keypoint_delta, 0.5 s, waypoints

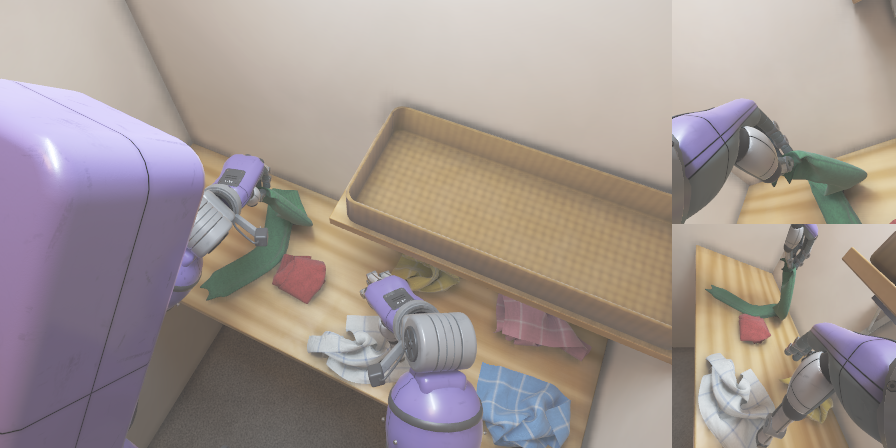R 36 785 258, 0 100 0, -40 0 92, 96, tips 15 -12 123, 21 106 124, 4 107 125, -13 107 122. L -172 749 495, 7 95 32, -20 32 -93, 0, tips 16 -43 122, 21 -59 125, 4 -58 125, -12 -54 121. Base. Camera 1748, -4 87 49, 100 5 0

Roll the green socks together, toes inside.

R500500500t500500500i500500500m500500500r500500500 L489534474498503483500506484t500490496i500509497m500503499r500500500 B500500500
